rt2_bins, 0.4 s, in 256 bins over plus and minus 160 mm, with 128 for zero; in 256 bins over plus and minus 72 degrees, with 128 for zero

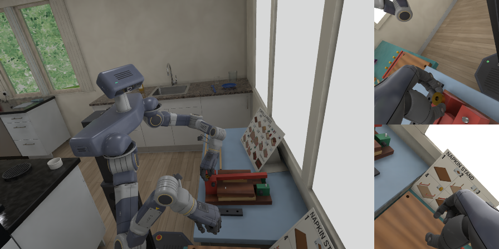R 414 -359 242, 0 0 -100, 99 17 0, 18, tips 15 24 125, 16 69 125, 7 44 74, -10 40 66, -22 39 59. L 380 36 139, 0 0 -100, 49 87 0, 18, tips 16 -33 123, 23 -65 125, 7 -67 125, -10 -42 56, -22 -41 51. Base. Camera 487 -846 887, -18 88 -43, 98 13 -13

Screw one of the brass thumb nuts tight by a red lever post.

0 128 128 128 128 128 128 208 128 128 128 128 128 128 128 128 128 128 128 128 128 128 128 129 127 128 128 128 67 204 129 133 129 128 123 129 128 123 129 128 129 128 128 128 128 128 128 128
